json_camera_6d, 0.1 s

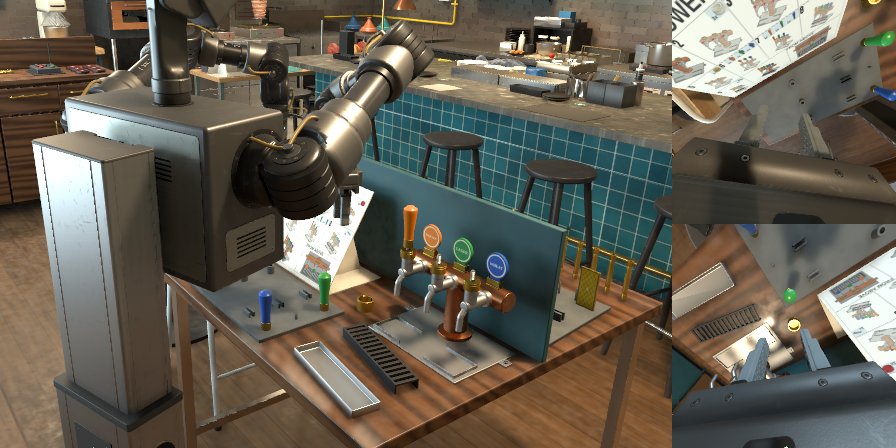R 12 -18 1575, -2 93 36, -30 -35 89, 44. L -163 -155 1792, -2 93 36, -10 36 -93, 44. Base. Camera 817, 2 -93 -36
{"right": {"position": [0.012, -0.018, 1.575], "rotation": [-0.955, 0.086, -0.283, -0.295, -0.347, 0.890], "gripper": 0.044}, "left": {"position": [-0.163, -0.155, 1.792], "rotation": [0.995, 0.059, -0.084, -0.100, 0.357, -0.929], "gripper": 0.044}, "base": [0.000, 0.000, 0.000]}

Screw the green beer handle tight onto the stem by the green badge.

{"right": {"position": [-0.014, 0.026, 1.601], "rotation": [-0.769, 0.214, -0.602, -0.638, -0.287, 0.714], "gripper": 0.044}, "left": {"position": [-0.163, -0.155, 1.792], "rotation": [0.995, 0.059, -0.084, -0.100, 0.356, -0.929], "gripper": 0.044}, "base": [0.000, 0.000, 0.000]}
